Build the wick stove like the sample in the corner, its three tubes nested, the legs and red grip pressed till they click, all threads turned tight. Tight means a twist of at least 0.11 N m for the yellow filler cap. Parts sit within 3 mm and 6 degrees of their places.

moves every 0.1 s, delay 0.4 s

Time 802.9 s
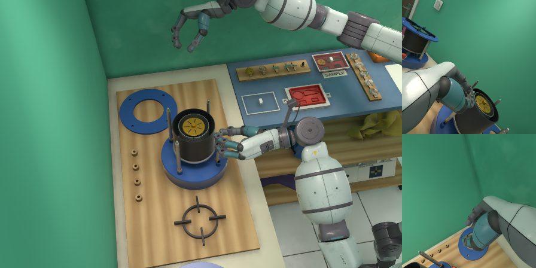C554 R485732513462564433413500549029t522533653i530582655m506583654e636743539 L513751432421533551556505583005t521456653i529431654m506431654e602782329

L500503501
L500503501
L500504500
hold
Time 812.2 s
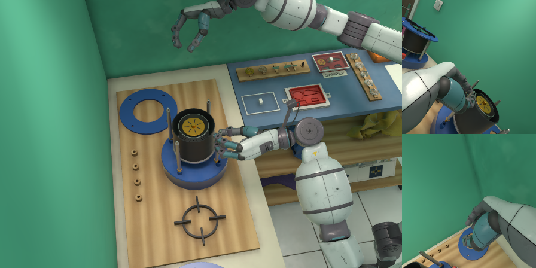C554 R485732513462564433413500549029t522533653i530582655m506583654e636743539 L512751431421533551556505583005t522457653i529432654m506431653e604784330

L500500501
L501500502
L501499502
L500500501
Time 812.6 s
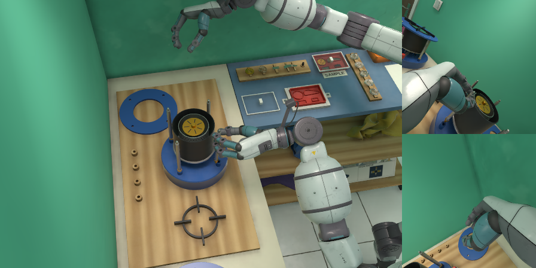C554 R485732513462564433413500549029t522533653i530582655m506583654e636743539 L512751432421534551556505583005t522457653i529432654m506431653e604783330

L499502501
L500503500
R500500500 L500504500
hold
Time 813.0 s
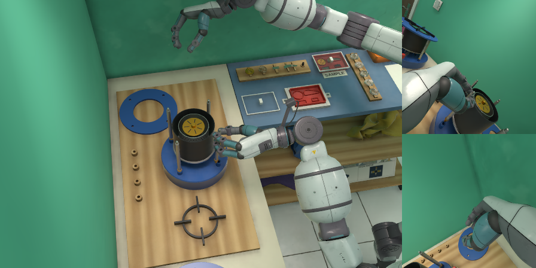C554 R485732513462564433413500549029t522533653i530582655m506583654e636743539 L512751432421534551556505583005t522457653i529432654m506431653e604784331

L499504499
L499502500
L498501501
hold
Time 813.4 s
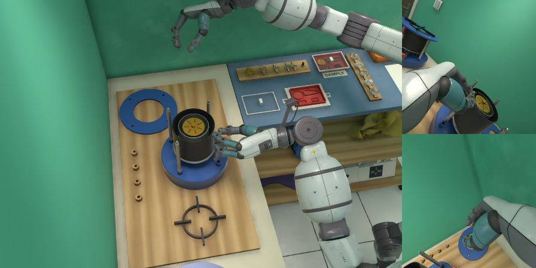C554 R486732513462564433413500549029t522533653i530582655m506583654e636743539 L512751432421533551556505583005t522457653i529432654m506431653e604784331

L499502501
hold
hold
L500500500
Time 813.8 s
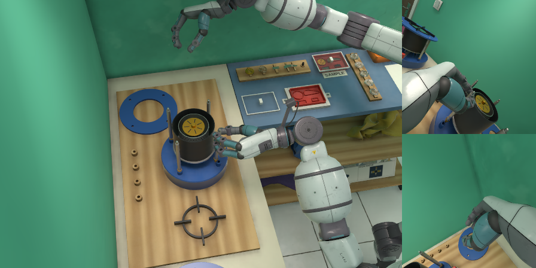C554 R485732513462564433413500549029t522533653i530582655m506583654e636743539 L511751432421533551556505583005t522457653i529432654m506431653e604784331

hold
L501499500
L503498500501500501500
L503497499
L502499499
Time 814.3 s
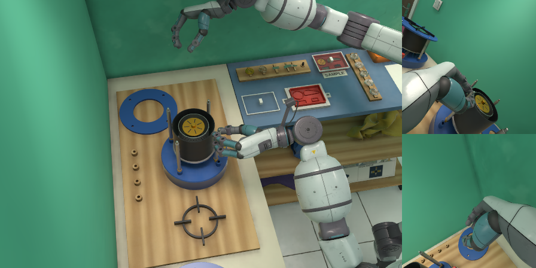C554 R485732513462564433413500549029t522533653i530582655m506583654e636743539 L512751432421534551556505583005t522457653i529432654m506431653e604784331

L500502500
L500505501
L500504500
L500505500
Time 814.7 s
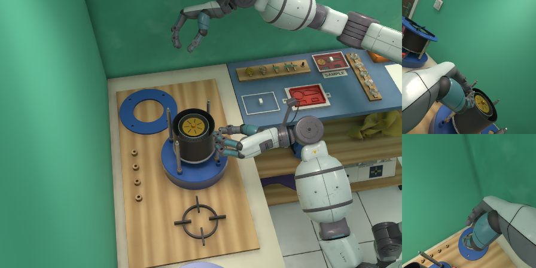C554 R485732513462564433413500549029t522533653i530582655m506583654e636743539 L513750432421532551556505583005t522457653i529432654m506431653e604784331

L499506500
L499500500
hold
hold
